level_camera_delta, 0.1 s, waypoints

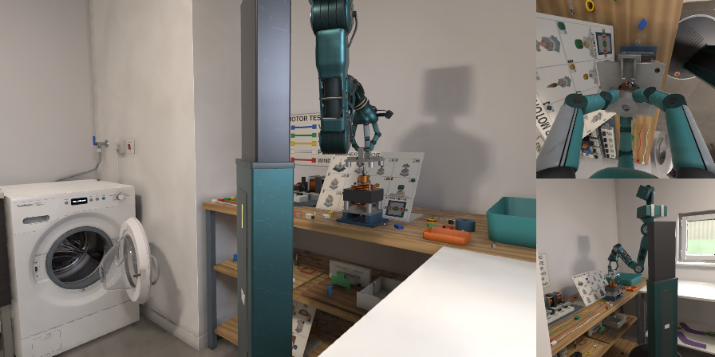R 369 12 1261, 12 98 13, -94 16 -31, 30, tips 0 -19 151, 18 10 150, -26 15 153. Base. Camera 296, 0 10 99, 100 0 0

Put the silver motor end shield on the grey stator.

R499526500501501500485t498517492i475501489m537475473 B500500500
